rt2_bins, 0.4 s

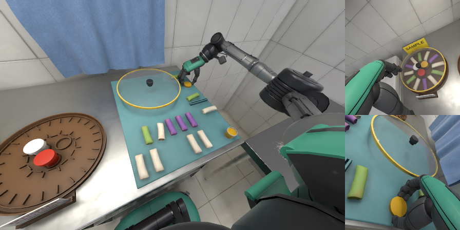R 603 -371 23, 0 0 -100, 26 97 0, 39, tips 15 17 124, 24 71 125, 6 71 125, -10 41 60, -21 41 54. L 337 480 299, 0 0 -100, -94 -33 0, 96, tips 15 12 123, 21 -106 124, 4 -106 125, -13 -107 122, -28 -104 102. Base. Head -26 38. Camera 180 -38 387, 53 -34 -77, -43 -90 11

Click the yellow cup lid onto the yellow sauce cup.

0 110 128 152 128 128 131 191 128 128 128 128 128 128 128 128 128 128 128 128 128 128 128 128 128 128 128 128 128 0 128 128 128 128 128 128 128 128 128 128 128 128 128 128 128 128 128 128 128 128
